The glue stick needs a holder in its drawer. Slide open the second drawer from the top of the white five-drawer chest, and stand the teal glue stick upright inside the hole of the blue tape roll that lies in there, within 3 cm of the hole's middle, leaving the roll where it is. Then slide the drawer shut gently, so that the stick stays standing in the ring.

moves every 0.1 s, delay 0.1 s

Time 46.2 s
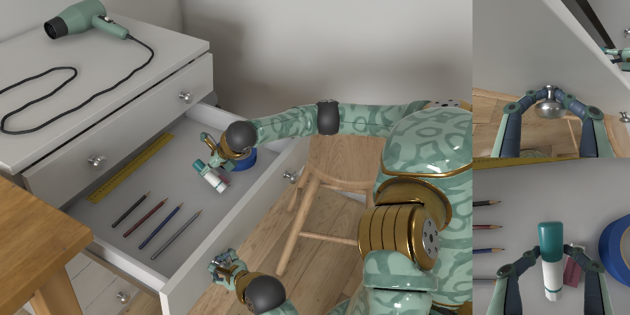C540 R487672449451582531554500584021t500485597i500517597e561647468 L494677384453547575546441566006t500509594i500492594e552666301

R511479509503500504500 L501501501
R512480510503500505500 L501501502501501501500
R513481513503499505500
R514484520502499504500e517493518 L501501502501501500500
R515488528502500504500
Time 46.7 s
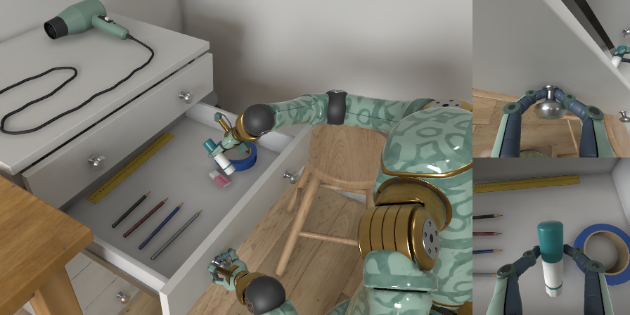C540 R492662454445576535553500585021t500485597i500517597e566645473 L494677384453547575546441566006t500509594i500492594e552666301

R515494534502500504500
R515499536502500504500
R514500534502500503500 L501502502501501500500
R512500529502500502500e522497512
R509500523501500502500 L501502503
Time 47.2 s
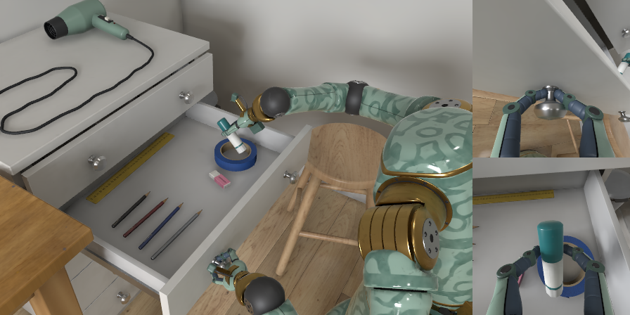C540 R501660474440571538553500585021t500485597i500517597e582643484 L494678384454546576547440565006t500508594i500492594e552665301

R507500516
R504500509 Lt500489495i500518490
hold
hold
hold
R496501503499500498500 L500502503
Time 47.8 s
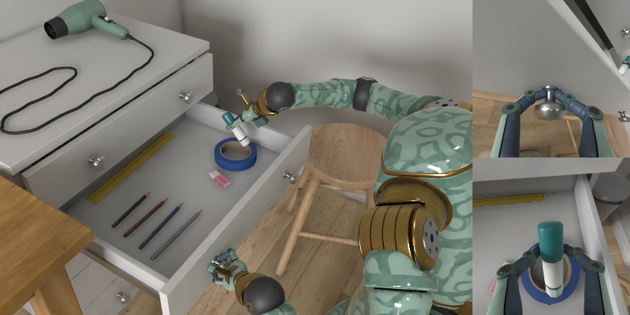C540 R502660478439570538553500585021t500485597i500517597e586643486 L494678384454546576547440565006t500508593i500491594e552666301

R492503505498500496500 L499502504
R490504507496500494500
R489504508495500494500
R490505508495500494500
R491507507495500495500
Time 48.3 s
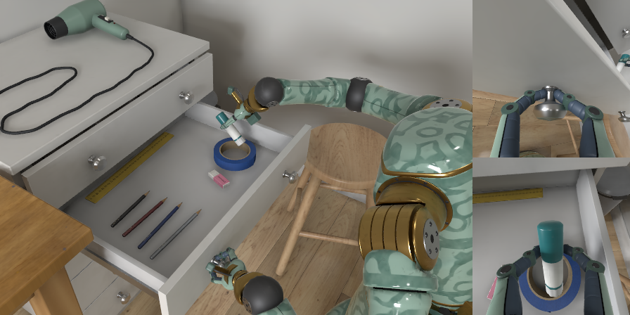C540 R498663482446577533554501584021t500485597i500517597e580642484 L494678385454546576547440565006t500508593i500491593e551666302

R494509505496500496500
R497511503497500497500
R497512503498500498500 L500502503
R495512505498500499500 L498502504500501501500
R491509507 L492502508499500502500
